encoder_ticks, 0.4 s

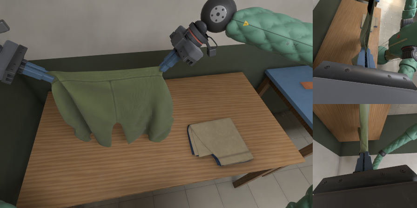R joints 151 30 -115 96 -16 63 132, 620 54 555, 0 64 -76, -98 -14 -11, 2. L joints 101 60 -47 90 137 -106 -31, 626 405 551, 0 -74 -67, -100 0 0, 3. Torso joints 467. Base. Camera 205 163 913, 59 -13 -79, -17 -98 3
3765,2390,741,3137,1867,2766,3552,2,3198,2735,1516,3066,3609,845,1692,3,467,0,0,2048

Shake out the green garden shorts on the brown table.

3765,2390,741,3137,1868,2766,3553,0,3197,2735,1517,3066,3609,846,1691,0,467,0,0,2048
